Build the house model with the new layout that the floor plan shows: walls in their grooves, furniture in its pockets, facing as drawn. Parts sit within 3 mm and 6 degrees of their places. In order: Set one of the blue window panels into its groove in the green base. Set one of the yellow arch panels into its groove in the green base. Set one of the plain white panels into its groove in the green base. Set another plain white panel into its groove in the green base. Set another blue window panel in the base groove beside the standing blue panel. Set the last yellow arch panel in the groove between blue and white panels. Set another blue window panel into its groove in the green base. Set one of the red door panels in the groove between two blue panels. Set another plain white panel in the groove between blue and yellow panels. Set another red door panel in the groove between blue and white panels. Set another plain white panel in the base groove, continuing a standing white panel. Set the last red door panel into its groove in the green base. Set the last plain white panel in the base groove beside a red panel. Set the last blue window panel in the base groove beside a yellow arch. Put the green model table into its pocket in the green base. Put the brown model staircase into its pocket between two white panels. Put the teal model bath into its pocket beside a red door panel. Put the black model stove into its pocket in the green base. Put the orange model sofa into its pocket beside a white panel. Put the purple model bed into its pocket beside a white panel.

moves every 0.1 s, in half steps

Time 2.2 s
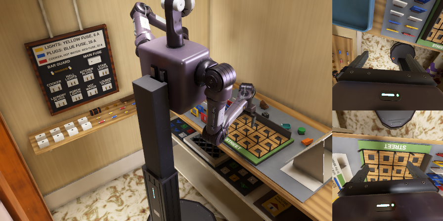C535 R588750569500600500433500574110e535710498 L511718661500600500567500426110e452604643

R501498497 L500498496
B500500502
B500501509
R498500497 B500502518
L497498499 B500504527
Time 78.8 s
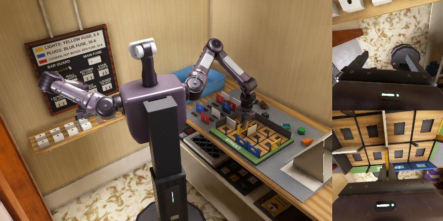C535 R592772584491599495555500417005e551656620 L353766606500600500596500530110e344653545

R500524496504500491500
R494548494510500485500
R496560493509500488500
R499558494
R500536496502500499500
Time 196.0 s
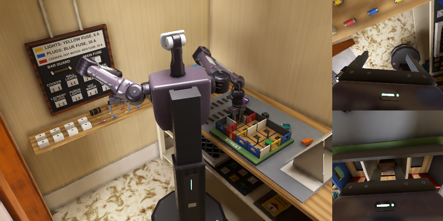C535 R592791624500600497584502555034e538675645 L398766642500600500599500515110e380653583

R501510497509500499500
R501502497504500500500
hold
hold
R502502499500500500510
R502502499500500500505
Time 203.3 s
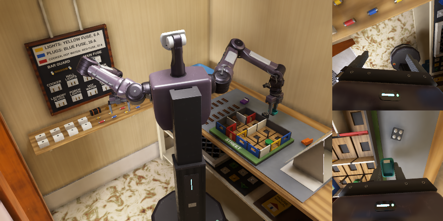C535 R647770619500600500586500551035e585664638 L398766643500600500599500515110e380653583

R469498514501536502500
R469498511500536500500
R469498511500536500500
R469498514500538500500e478478501
R469498514500538500500e478476499
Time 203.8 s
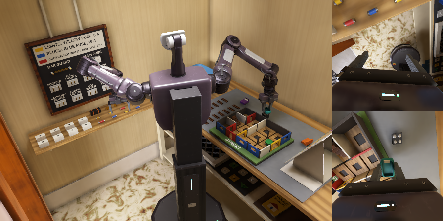C535 R638770623500600500598500517035e579659639 L398766643500600500599500515110e380653583

R470498513500536500500
R470498513500536500500
R470498513500536500500
R470500513500536500500
R469500511500536500500
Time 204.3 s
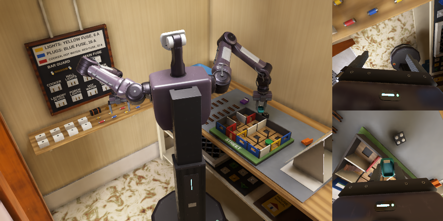C535 R630770627500600500598500482035e573654638 L398766643500600500599500515110e380653583

R470498513500536500500
R470498513500536500500
R470498513500536500500
R469498511500538500500
R469498514500538500500e484478493
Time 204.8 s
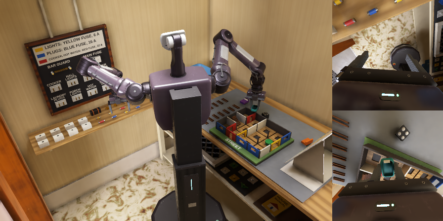C535 R621770631500600500586500448035e567649637 L398766643500600500599500515110e380653583

R470500513500536500500
R470500513500536500500
R472498512500536500500
R474498511502534499500
R476500511502528499500
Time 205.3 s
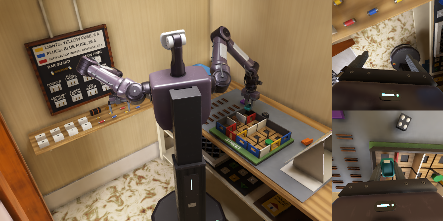C535 R613770635500600500563500422035e563644636 L398766643500600500599500515110e380653583

R485502506500518500500
R492504502500510500500
R497510499
R501516497
R501514497
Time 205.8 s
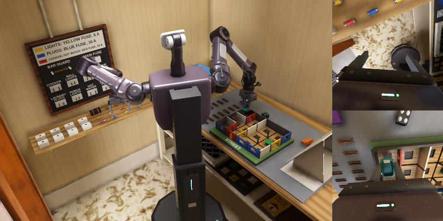C535 R611773636501600500555500417035e563645636 L398766642500600500599500515110e380653583

R499508498
hold
hold
hold
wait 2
R503498498
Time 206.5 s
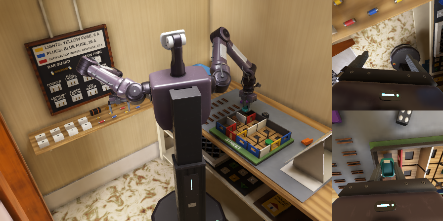C535 R611774636501600500555500417035e563645636 L398766642500600500599500515110e380653583

hold
hold
hold
R502518499500500504500
R502538499501500509500
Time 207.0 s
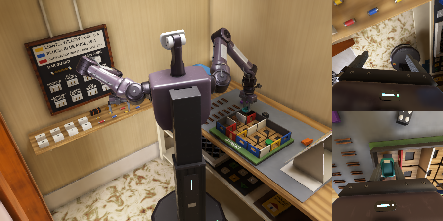C535 R611776636498600500555501417035e565647637 L398766642500600500599500515110e380653583

R502556499503500510500
R500564500503500510500
R499554498
R499536498
R499514498
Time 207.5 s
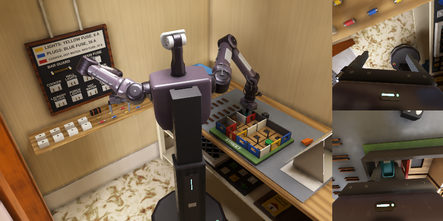C535 R611790636493600501555505417035e574658640 L398766643500600500599500515110e380653583

R501500497
R505498497
R510498497
R510502497
R508504498499500494500e496500500
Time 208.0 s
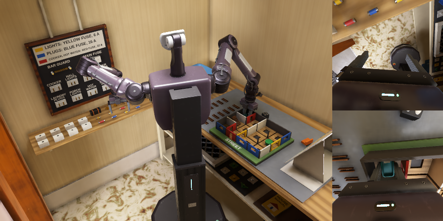C535 R612790636492600501555505416035e576659640 L398766642500600500599500515110e380653583

R503510498497500488500
R500514500499500487500
R500508500499500491500
hold
hold
hold
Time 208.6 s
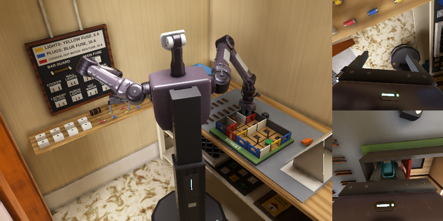C535 R611792636500600500555500416035e572659641 L398766643500600500599500515110e380653583

R502500499500500500510
R502500499500500500506
hold
hold
R499496498
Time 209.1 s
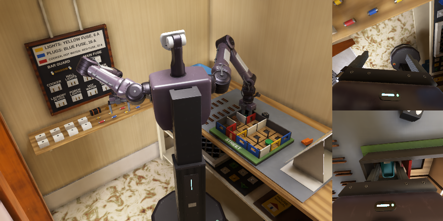C535 R612792636500600500555500416043e572659641 L398766643500600500599500515110e380653583

R498484497
R501464497
R505440497
R519430501500504500500
R541438504500512500500
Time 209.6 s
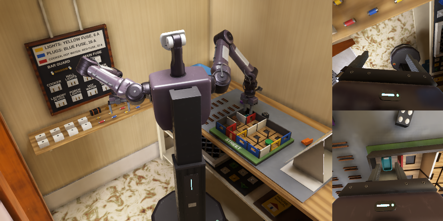C535 R614779637500600500553500415041e569651638 L398766642500600500599500515110e380653583

R565460509500518500500
R582484510500522500500
R590506512500524500517
R592522511500524500500
R582534510500522500500
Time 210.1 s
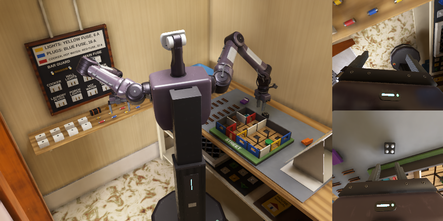C535 R638779640500600499533500406041e583653634 L398766643500600500599500515110e380653583

R564542507500518500500
R541536504502512499500
R519522501502506499500
R504510500
hold
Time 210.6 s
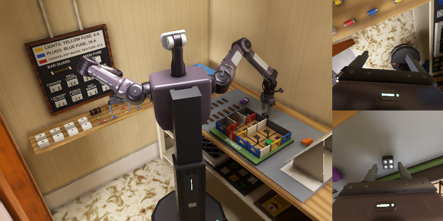C535 R646786641499600500526500403058e593661632 L398766643500600500599500515110e380653583

R499498498
Re502498499
hold
hold
R498504497
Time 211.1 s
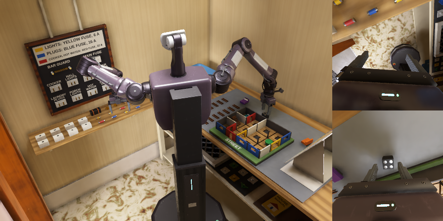C535 R646786641500600500526500403058e594661632 L398766642500600500599500515110e380653583

R498512497
R495528496
R495538496
R498532497
R499518498
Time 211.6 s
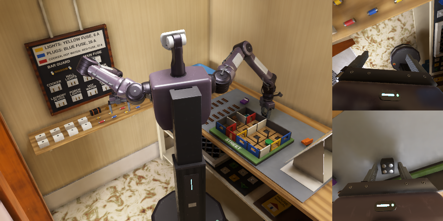C535 R645794641500600500526500403058e596667632 L398766643500600500599500515110e380653583

R499506498
hold
hold
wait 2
R497498499
R496498498
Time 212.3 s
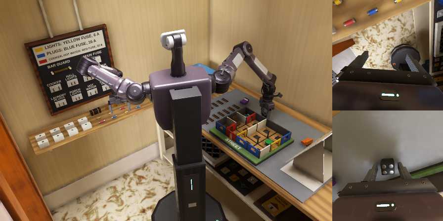C535 R645795641500600500526500403058e596667632 L398766643500600500599500515110e380653583

hold
hold
R499498498
hold
R499498498500500500460
R499498498500500500460
R499498498500500500460
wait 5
R499498498500502500460
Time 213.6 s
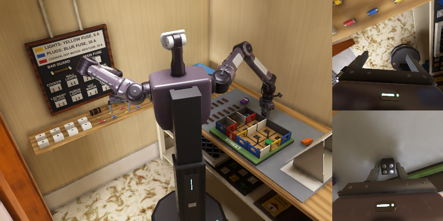C535 R645795641500600500526500403040e596667633 L398766643500600500599500515110e380653583

R499498498500502500460
hold
hold
R498496497502498499500
R499490494
R495476484500498500500
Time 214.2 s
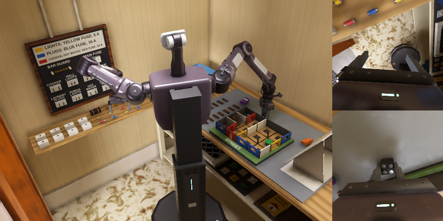C535 R645794641500600500526500403035e595667633 L398766643500600500599500515110e380653583

R492458470500494500500
R487442454500490500500
R484432440500488500500
R482430429500486500500
R483432427500484500500e472456495
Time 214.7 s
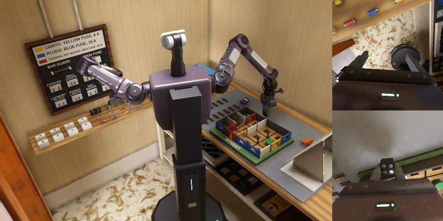C535 R642778627500600500535500406035e589655632 L398766642500600500599500515110e380653583

R483446427498484501500e480466493
R482464425498484501500
R482482425500484500500
R483494427500484500500
R484498433500486500500
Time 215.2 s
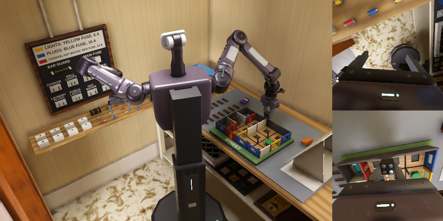C535 R637770607500600500549500413035e587650631 L398766643500600500599500515110e380653583

R487498445500490500500
R491500461498492501500
R496502477
R497506488500498500500
R497510495
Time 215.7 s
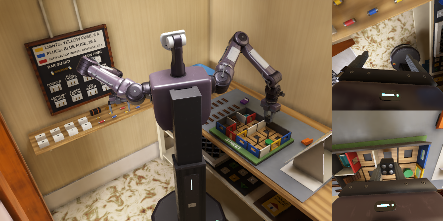C535 R635770598500600500555500416035e589652631 L398766643500600500599500515110e380653583

R499512498
R499510498
R501508497
R501504497
hold
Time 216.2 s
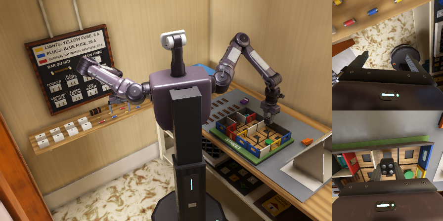C535 R635773598500600500555500416035e590654631 L398766643500600500599500515110e380653583

hold
R499516498502500503500
R499536498502500508500
R499554498503500510500
R499564498502500508500
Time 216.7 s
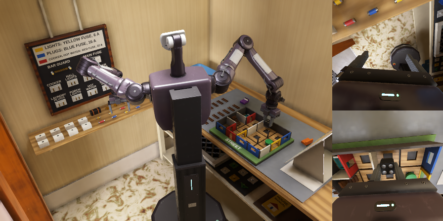C535 R634781598495600501555504416035e597658629 L398766642500600500599500515110e380653583

R499554498500500504500
R497536499
R497516499
R501500497
R507500496
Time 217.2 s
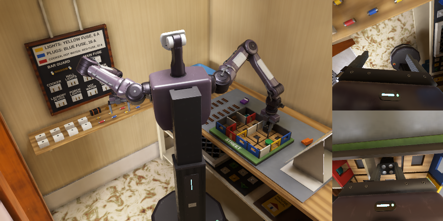C535 R634789598493600501555505416035e601664627 L398766642500600500599500515110e380653583

R511500496
R507502496
R505504497500500493500
R502510499498500489500
R498512501497500488500
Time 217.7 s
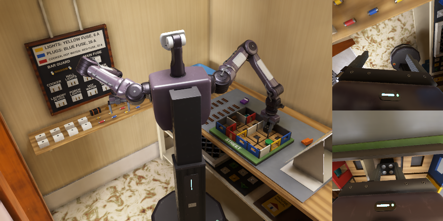C535 R635791598496600501555503416035e601664628 L398766642500600500599500515110e380653583

R497508499499500491500
hold
hold
R499500498500500500510
R499500498500500500506
hold
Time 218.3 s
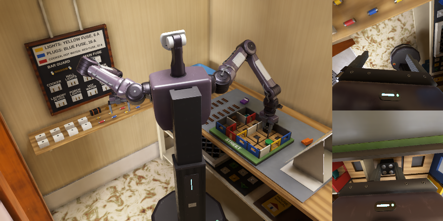C535 R635792598500600500555500416035e599664629 L398766642500600500599500515110e380653583

hold
hold
hold
R501496497
R501486497
